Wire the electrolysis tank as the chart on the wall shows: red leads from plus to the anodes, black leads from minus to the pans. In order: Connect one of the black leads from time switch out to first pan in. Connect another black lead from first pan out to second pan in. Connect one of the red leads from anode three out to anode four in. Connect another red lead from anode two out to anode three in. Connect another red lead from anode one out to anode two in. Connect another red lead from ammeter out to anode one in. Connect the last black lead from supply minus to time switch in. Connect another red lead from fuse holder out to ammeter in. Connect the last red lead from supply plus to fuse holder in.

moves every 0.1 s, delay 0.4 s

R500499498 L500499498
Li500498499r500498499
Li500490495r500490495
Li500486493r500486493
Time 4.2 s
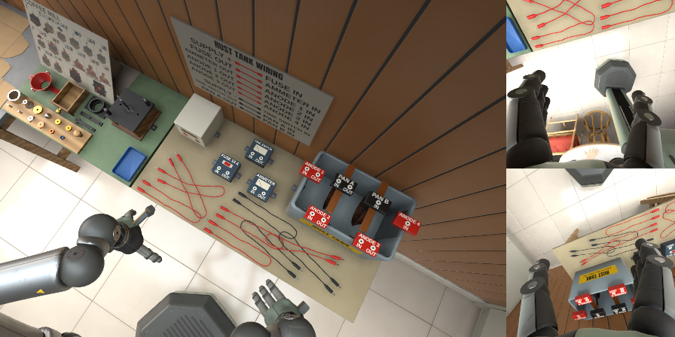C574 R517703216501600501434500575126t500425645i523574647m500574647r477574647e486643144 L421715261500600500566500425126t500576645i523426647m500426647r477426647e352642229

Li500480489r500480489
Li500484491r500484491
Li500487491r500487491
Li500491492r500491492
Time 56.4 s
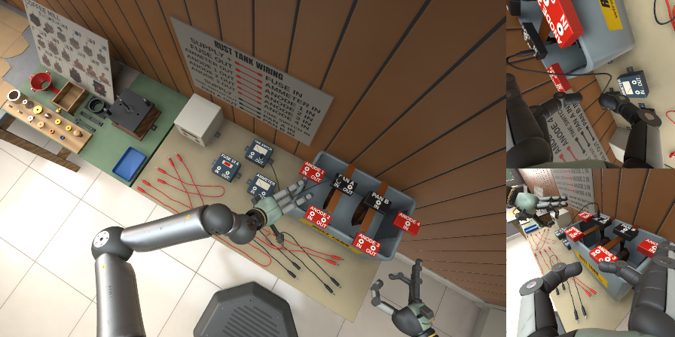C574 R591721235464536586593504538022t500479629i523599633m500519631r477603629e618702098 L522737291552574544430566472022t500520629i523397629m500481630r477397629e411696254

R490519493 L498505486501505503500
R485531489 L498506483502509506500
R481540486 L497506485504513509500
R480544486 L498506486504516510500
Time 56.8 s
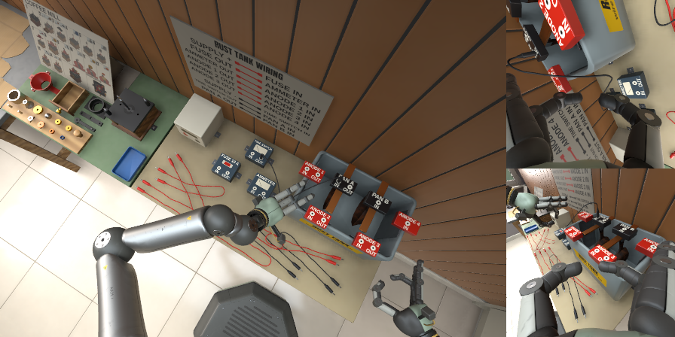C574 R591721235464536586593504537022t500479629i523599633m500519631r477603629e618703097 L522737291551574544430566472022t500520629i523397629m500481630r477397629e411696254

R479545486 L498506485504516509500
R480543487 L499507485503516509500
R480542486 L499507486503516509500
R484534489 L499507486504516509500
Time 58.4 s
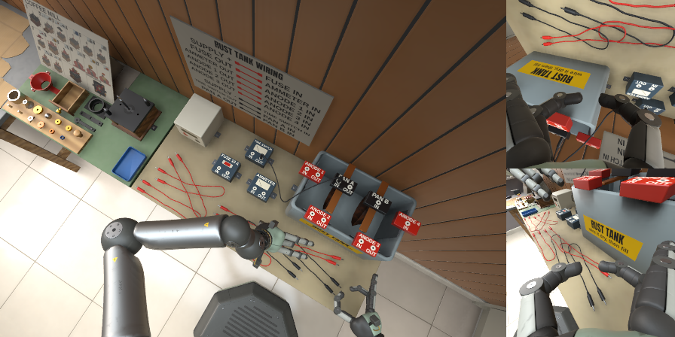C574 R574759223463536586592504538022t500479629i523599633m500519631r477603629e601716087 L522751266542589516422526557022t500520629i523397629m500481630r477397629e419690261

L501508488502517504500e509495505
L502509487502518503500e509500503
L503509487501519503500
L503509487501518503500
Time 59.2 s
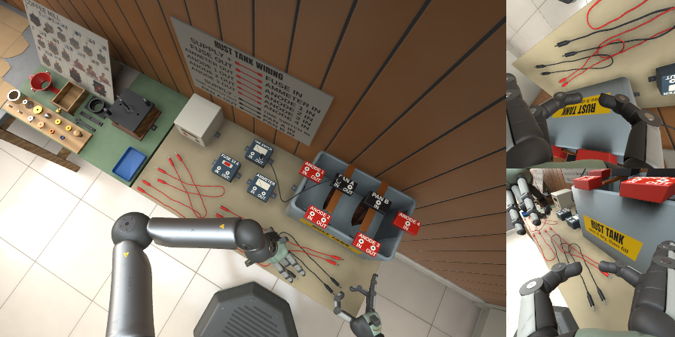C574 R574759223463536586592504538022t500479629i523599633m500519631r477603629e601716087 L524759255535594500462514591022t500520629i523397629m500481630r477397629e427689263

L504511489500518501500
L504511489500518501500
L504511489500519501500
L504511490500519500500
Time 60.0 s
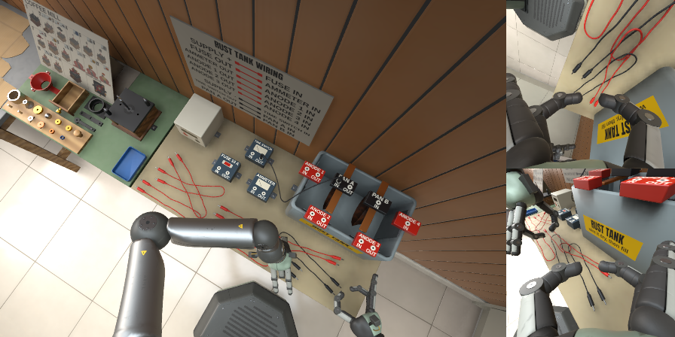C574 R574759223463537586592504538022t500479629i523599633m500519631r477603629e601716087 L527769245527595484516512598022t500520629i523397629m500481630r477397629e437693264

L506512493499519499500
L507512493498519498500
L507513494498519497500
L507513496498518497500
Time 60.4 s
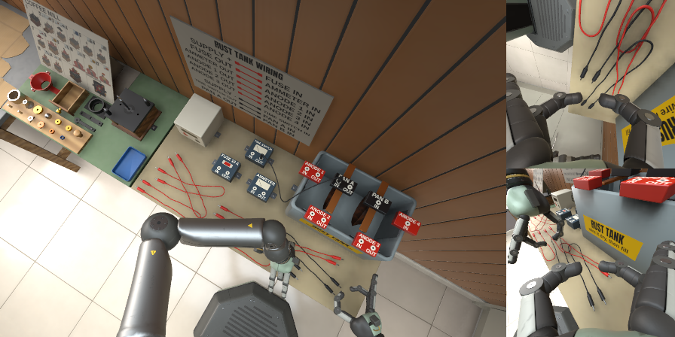C574 R574759223463537586592504538022t500479629i523599633m500519631r477603629e601716087 L530775242523595477542512590022t500520629i523397629m500481630r477397629e443695263

L507512496498517497500
L507513497498518497500
L506513498498518496500
L504511499498514497500
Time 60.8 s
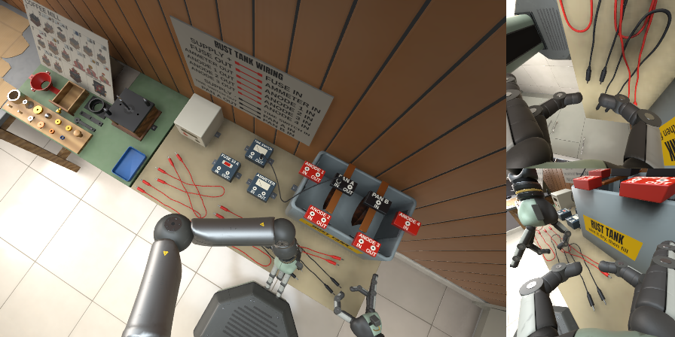C574 R574759223463536586592504538022t500479629i523599633m500519631r477603629e601716087 L533781239518593469566512574022t500520629i523397629m500481630r477397629e451696263

L502508500499509498500
L500504500500505498500
hold
L498499500500500500500
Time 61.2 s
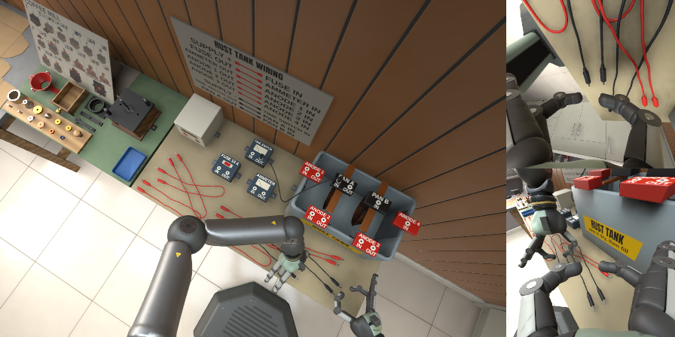C574 R574759223463536586592504538022t500479629i523599633m500519631r477603629e601716087 L537786238513591462584510554022t500520629i523397629m500481630r477397629e459697261

hold
hold
hold
hold
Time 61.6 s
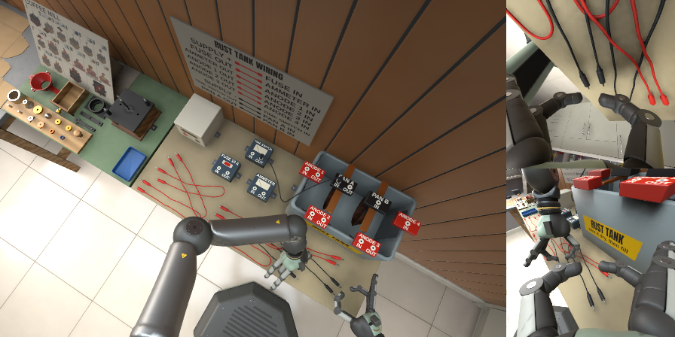C574 R574759223463536586592504538022t500479629i523599633m500519631r477603629e601716087 L537788238512591460587509548022t500520629i523397629m500481630r477397629e460697261

hold
L498500499
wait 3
L503515502
L506531504
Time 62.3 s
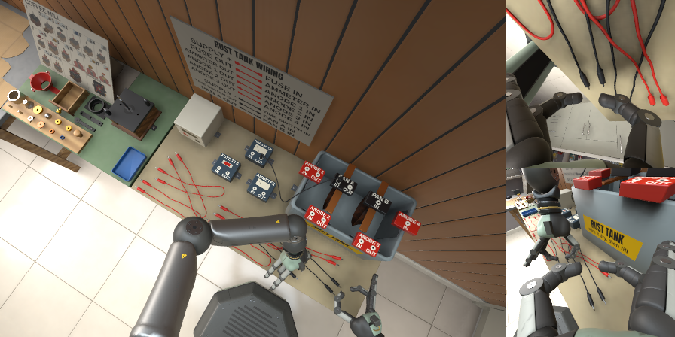C574 R574759223463536586592504538022t500479629i523599633m500519631r477603629e601716087 L537788238512591460587509548022t500520629i523397629m500481630r477397629e460697261

L505531502
L502522501
L499513500
L498507499
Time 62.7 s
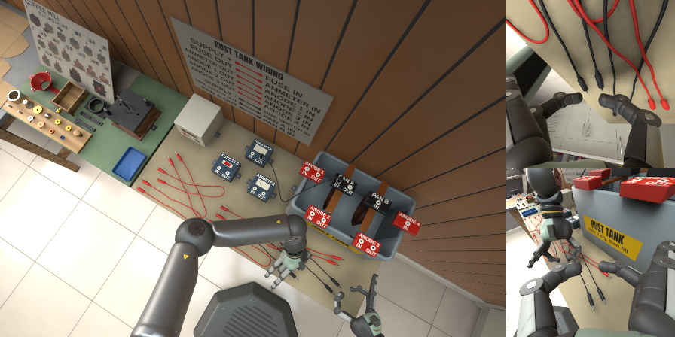C574 R574759223463536586592504538022t500479629i523599633m500519631r477603629e601716087 L538795239512591460587510548022t500520629i523397629m500481630r477397629e463699259

L496506499t500498501m500503500
Lt500498502m500505500
hold
Lt500498503m500505500
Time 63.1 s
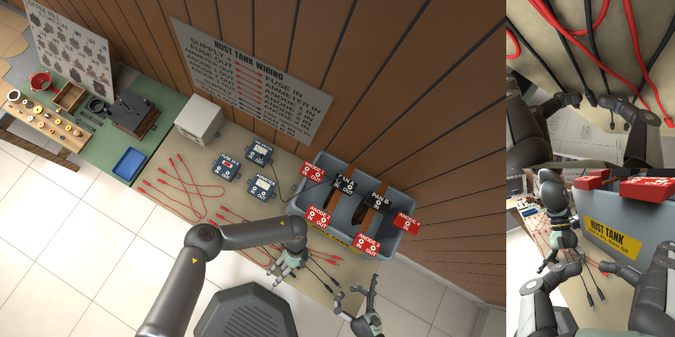C574 R574759223463536586592504538022t500479629i523599633m500519631r477603629e601716087 L540801239513591461587508548020t500519627i523397629m500481630r477397629e466702257

Lm500505500
Lm500505500
Lt500498502m500505500
Lt500500501i500501501m500504498r500501501
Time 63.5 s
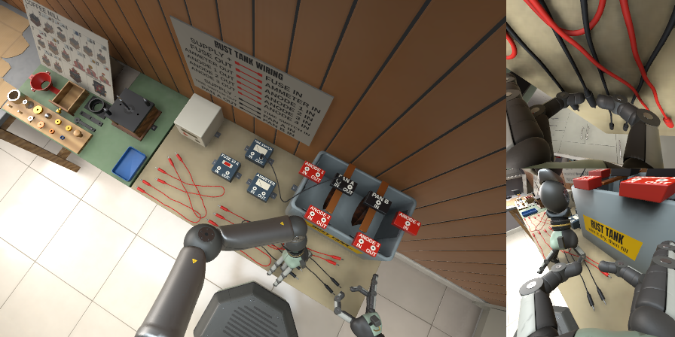C574 R574759223463536586592504538022t500479629i523599633m500519631r477603629e601716088 L540801240513591461587508548014t500517626i523397629m500486630r477397629e466702257

Lt500494498i500505504m500511493r500505504
Lt500490495i500506505m500517488r500506505
Lt500488495i500506505m500518488r500506505
Li500506505r500506505
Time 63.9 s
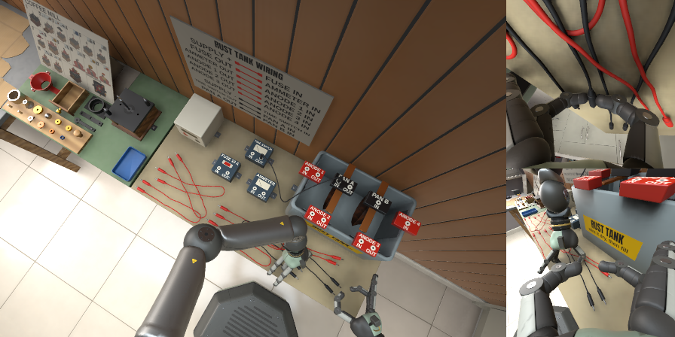C574 R574759223463536586592504538022t500479629i523599633m500519631r477603629e601716088 L540801240513591461587508548009t500516627i523397629m500490631r477397629e466702257

Li500506505m500517489r500506505
Li500506505r500507505
Lt500488495i500506505r500507505
Rt500498500m500503500 L495504498
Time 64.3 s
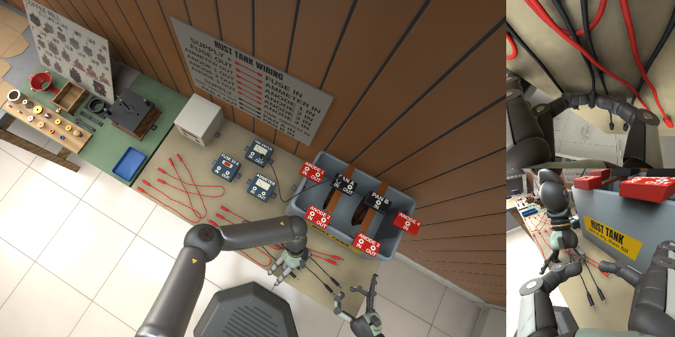C574 R574759223463536586592504538022t500479629i523599633m500519631r477603629e601716087 L540801240513591461587508548007t500516627i523401632m500492629r477403634e466702257

Rt500496500m500504500 L495499498i500507505m500518489r500506504
L496492498i500509506r500504502
L498483499
L498474501500499499500t500489495i500507504m500516490
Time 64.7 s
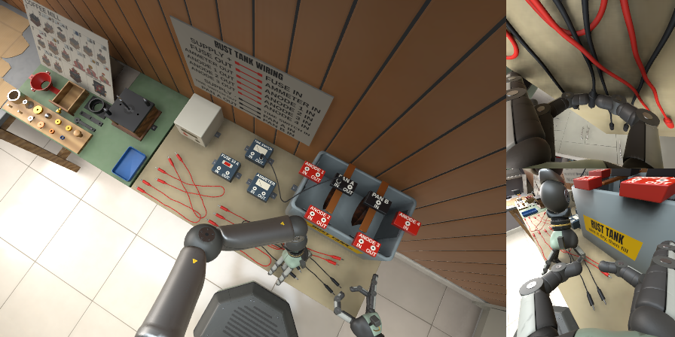C574 R574759223463536586592504538022t500479629i523599633m500519631r477603629e601716087 L540801239512591461587509548006t500515627i523402633m500491629r477411640e466702257

L495463504499496499500t500493497i500507504m500511494r500504502
L493455509498493499500t500494498i500507504m500509495r500505502
L490456513496489499500t500493497i500507504m500511494
L488459515494485498500t500492495i500506503m500513492r500503501e468483511
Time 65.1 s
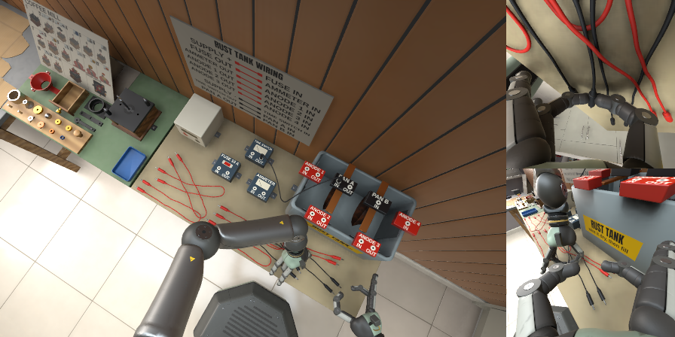C574 R574759223463536585592504538029t500476629i523599633m500523631r477603629e601716087 L539795239512591461587509549006t500515628i523411640m500491630r477415642e463699259

L487462516493483498500t500491494m500515490r500503501e466479511
L487463517493483498500t500490494m500516489e466480508
L487462517492483498500t500488493i500502501m500518488
L487462518491483498500m500519487
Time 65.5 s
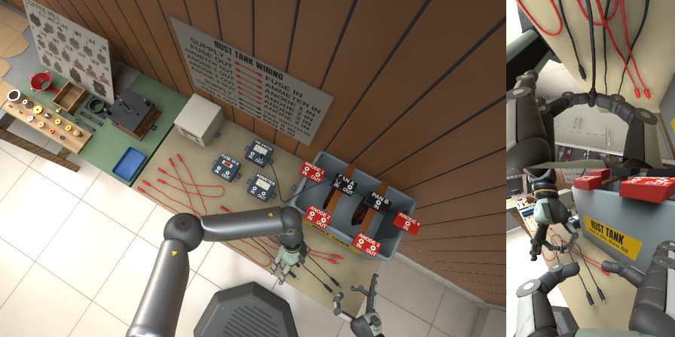C574 R574759223463536586592504538029t500475629i523599633m500523631r477603629e601715087 L535776244521589459578510561006t500515629i523419644m500491631r477420644e451692264

L486463518491483498500m500518488
L486463519491483498500t500488492m500519487
L487464519490484498500
L487464518490485498500
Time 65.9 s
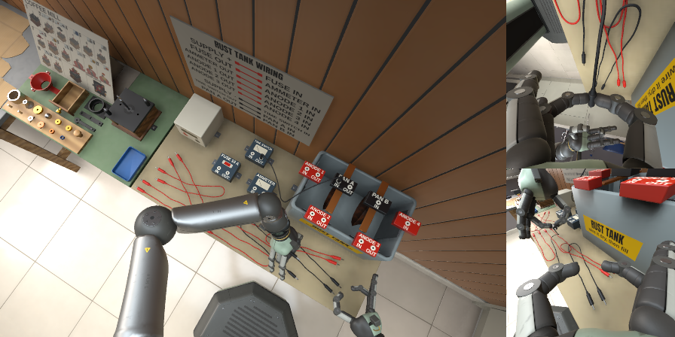C574 R574759223463536586592504538029t500475629i523599633m500523631r477603629e601715087 L530760252534583456561516578005t500514629i523422645m500491631r477422645e436685266

L487464518490485498500t500489493m500517488
L487464518489485498500t500493496i500501500m500512493r500501501
L487464518488486498500t500494496m500510494
L486463519488486499500
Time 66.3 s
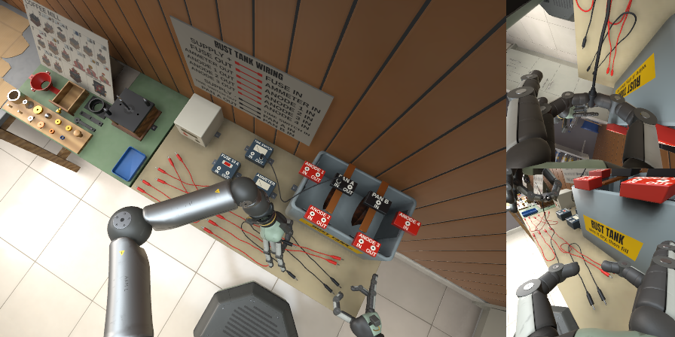C574 R574759223463536585592504538029t500475629i523599633m500523631r477603629e601715087 L525744261547576455541527587006t500514629i523422645m500491631r477422645e423681265

L487463518488486499500
L488464517488487498500i500499500m500509494
L488464516487488498500m500510494r500499499
L488464516487488498500m500509494
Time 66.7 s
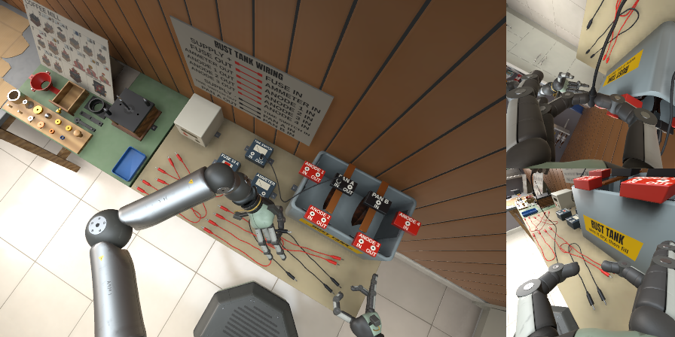C574 R574759223463536585592504538029t500475629i523599633m500523631r477603629e601716087 L519728269559567454522541589006t500515629i523423646m500491631r477423646e413677263

L488462517486487498500
L488461516485488498500
L489462514486489498500
L490462515486489499500
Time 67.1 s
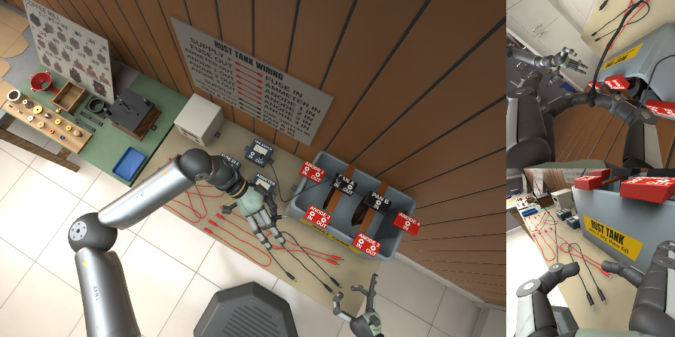C574 R574759223463537585592504538029t500475629i523599633m500523631r477603629e601716087 L514712277569557455507557582006t500515629i523422645m500491631r477423645e407674260

L490461514485490498500
R497498500 L491460513484490498500
R490493504 L491461512484490498500e495495499
R481489508500499499500 L492461511485491498500e495493498
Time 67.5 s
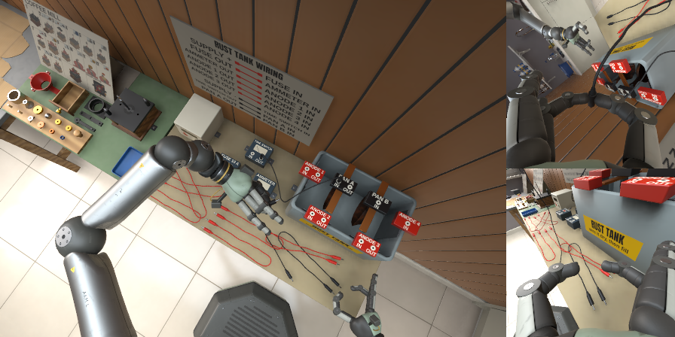C574 R574759223463537585592504538029t500475629i523599633m500523631r477603629e601716087 L509695284578545457495573568006t500515629i523422646m500491631r477422645e402672258

R469485512500498499500 L492460510485492497500e497496499
R461485516499498499500 L493459509484492497500
R457488518498498498500 L494459508483492497500
R457491519498497498500 L496458506483493497500
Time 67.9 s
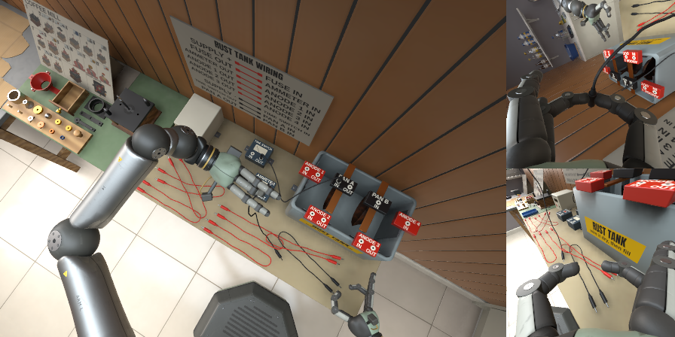C574 R569757225463537585592504539029t500475629i523599633m500523631r477603629e600717089 L505678290585533459489587548006t500515629i523422646m500491631r477422645e400669257

R456496519499497498500e485522530 L497457504482494497500
R456500519499497498500 L498459502484494497500t500493495m500512493
R456504519499497499500 L499468500487496497500t500491495m500514492
R457508518498497499500 L500478498491497498500t500490494m500515490
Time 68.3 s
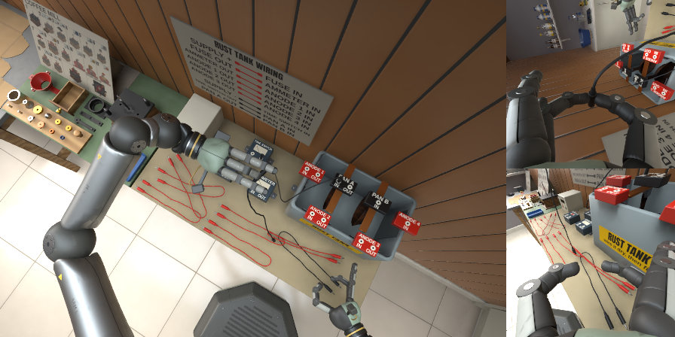C574 R552752233461540583591502541029t500475629i523599633m500523631r477603629e595726098 L503660294591520463489596524006t500515629i523422646m500491631r477422645e399669257

R459512518498497498500 L500489498t500492495i500501500m500512492r500501501
R461515519499498498500 Lt500494497m500509495
R463519519499498499500
R466520518499497499500 Li500499500
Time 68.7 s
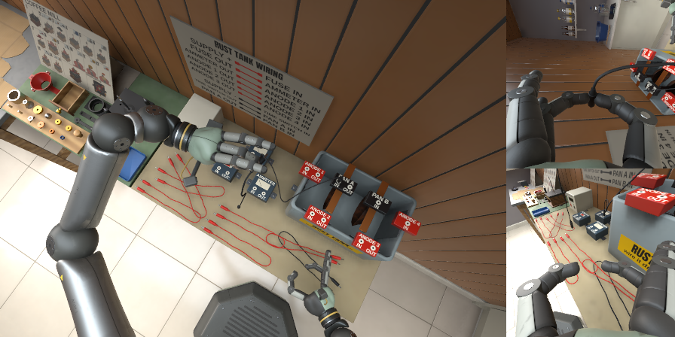C574 R533754242458542581589501545029t500475629i523599633m500523631r477603629e585735111 L502646295593509466492600504006t500514629i523422646m500491631r477422645e400671257

R475517516499498498500
R485512511499499499500
R494505504
hold
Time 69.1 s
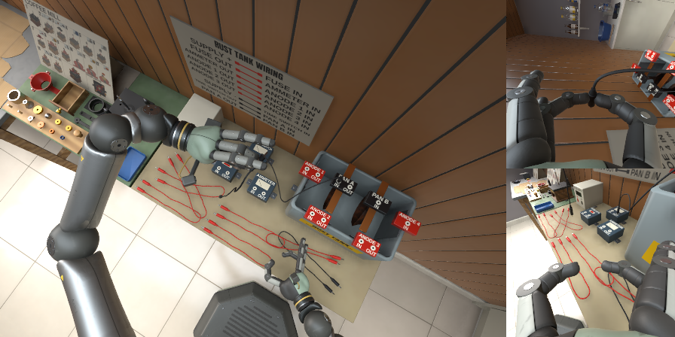C574 R516763251456544578587500549030t500475629i523599633m500523631r477603629e574741122 L502646295594509466492600503006t500515629i523423646m500491631r477423646e400671257

hold
hold
R500499499
hold
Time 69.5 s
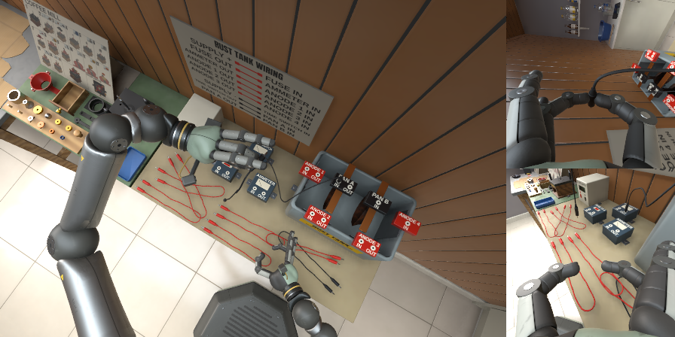C574 R512766254455546577587500550030t500475629i523599633m500523631r477603629e570742125 L502646295594509466492600503006t500515629i523422646m500491631r477423646e400672257

L502499497
hold
hold
hold
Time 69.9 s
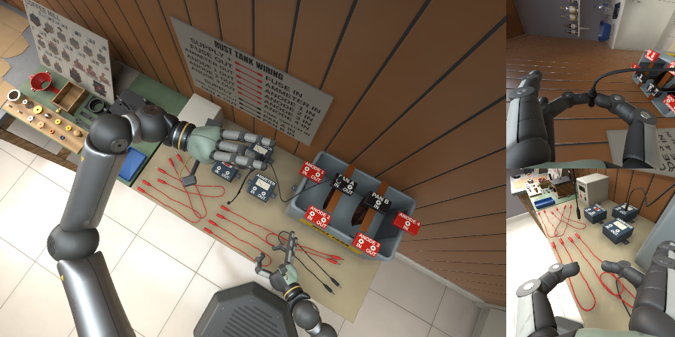C574 R512766254456546577587500550030t500475629i523599633m500523631r477603629e570742125 L502646295594509466492600503006t500515629i523422646m500491631r477423646e400672257

hold
hold
hold
hold
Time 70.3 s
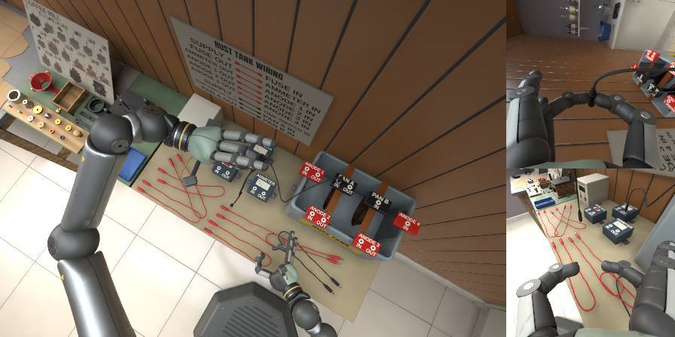C574 R512766254456546577587500550030t500475629i523599633m500523631r477603629e570742125 L502646295594509466492600503006t500515629i523422646m500491631r477423646e400672257

hold
hold
hold
hold
